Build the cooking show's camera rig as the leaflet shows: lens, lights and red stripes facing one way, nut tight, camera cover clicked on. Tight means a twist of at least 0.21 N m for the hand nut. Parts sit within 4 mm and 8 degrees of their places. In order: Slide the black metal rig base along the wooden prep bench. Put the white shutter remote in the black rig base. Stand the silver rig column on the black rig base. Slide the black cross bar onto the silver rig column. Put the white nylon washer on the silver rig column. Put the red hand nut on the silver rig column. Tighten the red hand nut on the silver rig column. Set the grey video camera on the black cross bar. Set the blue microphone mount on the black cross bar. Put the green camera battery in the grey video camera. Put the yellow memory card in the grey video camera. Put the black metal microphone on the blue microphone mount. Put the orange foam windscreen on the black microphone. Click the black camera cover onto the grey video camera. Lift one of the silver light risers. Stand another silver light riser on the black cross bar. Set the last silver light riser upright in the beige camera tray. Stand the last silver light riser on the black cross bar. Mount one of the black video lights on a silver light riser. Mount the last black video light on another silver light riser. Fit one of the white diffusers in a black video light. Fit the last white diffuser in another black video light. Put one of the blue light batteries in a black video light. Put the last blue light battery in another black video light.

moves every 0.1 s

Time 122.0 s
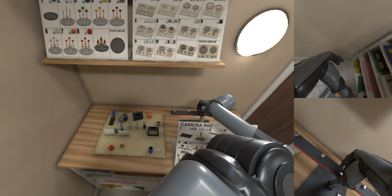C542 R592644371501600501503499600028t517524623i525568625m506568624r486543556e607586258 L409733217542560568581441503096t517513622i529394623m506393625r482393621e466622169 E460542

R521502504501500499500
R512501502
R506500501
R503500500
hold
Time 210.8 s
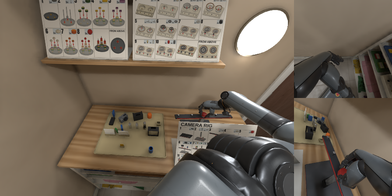C542 R601650372500600499437500577021t518529623i525564624m506568624r487542557e611575271 L409733217542560568581441503096t517513622i529394623m506393625r482393621e466623169 E460542

R501499501500522499500e496516481
R501499501500522499500e495517484
R501498502500523499500e492521484
R501498501500523500500e490524486
R501498501500522500500
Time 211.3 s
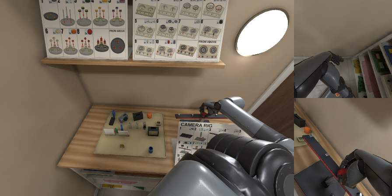C542 R601650373499600499475501597021t518529623i525564623m506568624r487542557e607585262 L409733217542560568581441503096t517513622i529394623m506393625r482393621e466623169 E460542

R501498501500522499500
R501499501500523499500
R501499500500523499500
R501499500500522500500
R501499499500522500500
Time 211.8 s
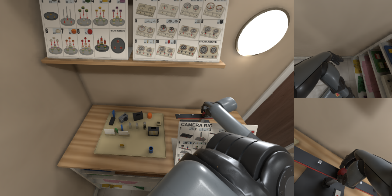C542 R601650373499600500521500598021t518529623i525564623m506568624r487542557e601596258 L409733217542560568581441503096t517513622i529394623m506393625r482393621e466622169 E460542

R501499499499523499500
R501499499499522499500
R501498499500516500500
R502498498500510500500
R502499498499508500500
